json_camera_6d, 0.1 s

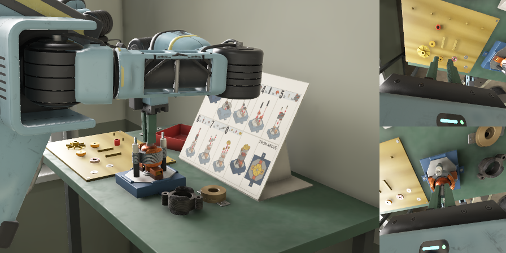R -99 27 1287, 0 96 27, 55 23 -81, 10. L -257 -84 1504, 0 96 28, 54 23 -81, 22. Base. Camera 500, 0 -96 -28
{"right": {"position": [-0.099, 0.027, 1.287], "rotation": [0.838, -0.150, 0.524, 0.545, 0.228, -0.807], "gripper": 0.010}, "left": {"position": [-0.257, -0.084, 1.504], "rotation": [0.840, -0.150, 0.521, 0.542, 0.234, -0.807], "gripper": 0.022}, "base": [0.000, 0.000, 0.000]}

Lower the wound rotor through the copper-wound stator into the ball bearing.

{"right": {"position": [-0.098, 0.042, 1.290], "rotation": [0.838, -0.146, 0.525, 0.545, 0.221, -0.809], "gripper": 0.000}, "left": {"position": [-0.256, -0.083, 1.505], "rotation": [0.840, -0.149, 0.521, 0.542, 0.234, -0.807], "gripper": 0.021}, "base": [0.000, 0.000, 0.000]}
